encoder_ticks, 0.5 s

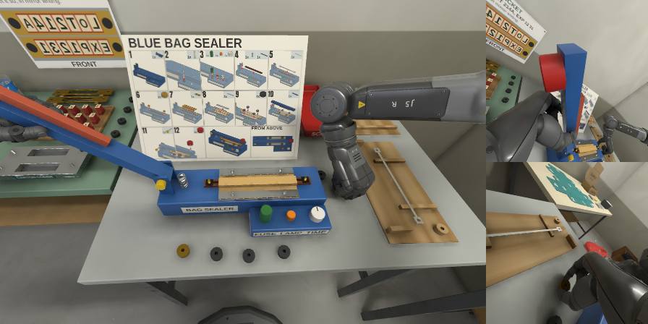R joints 121 39 -126 99 -62 101 22, 419 -270 16, 1 0 -100, -88 -48 -1, 9, tips 16 30 124, 15 63 125, 6 45 63, -11 43 56, -22 42 51. L joints 99 97 -85 117 163 -36 11, 432 269 243, -3 -99 -17, -100 3 0, 16, tips 15 -25 124, 15 -66 126, 6 -45 62, -10 -43 55, -22 -41 51. Torso joints 172. Base. Head -4 40. Camera 166 -5 447, 64 -5 -77, -7 -100 1
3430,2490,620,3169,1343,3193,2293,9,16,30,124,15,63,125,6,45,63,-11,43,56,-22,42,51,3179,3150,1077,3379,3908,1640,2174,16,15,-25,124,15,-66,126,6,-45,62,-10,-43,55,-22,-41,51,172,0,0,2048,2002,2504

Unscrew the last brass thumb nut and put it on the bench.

3430,2490,620,3169,1343,3193,2292,13,16,27,124,15,67,126,6,45,63,-11,44,55,-21,41,52,3179,3150,1078,3378,3907,1639,2176,1,17,-40,120,17,-51,122,6,-45,62,-10,-43,55,-21,-41,51,172,0,0,2048,2002,2503
